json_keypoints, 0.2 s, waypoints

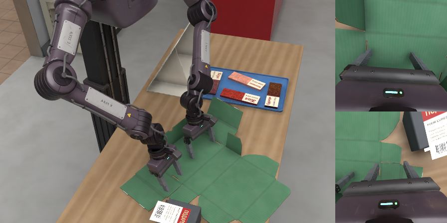R 415 -310 69, 32 2 -95, -7 -100 -5, 70. L 409 -79 17, 25 -6 -97, -24 -97 0, 110. Base. Camera 909 -1051 1168, -42 62 -66, 85 52 -5
{"right": {"points": [376.3, -313.4, 182.1, 418.3, -265.6, 70.9, 411.6, -355.2, 66.3]}, "left": {"points": [378.3, -71.8, 132.8, 393.5, -142.4, 16.9, 424.1, -16.1, 16.9]}, "base": [0.0, 0.0, 0.000]}

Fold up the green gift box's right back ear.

{"right": {"points": [393.9, -315.4, 166.6, 441.6, -272.8, 55.5, 420.9, -360.2, 49.6]}, "left": {"points": [377.3, -70.2, 126.2, 391.7, -140.5, 10.2, 423.2, -14.5, 10.4]}}
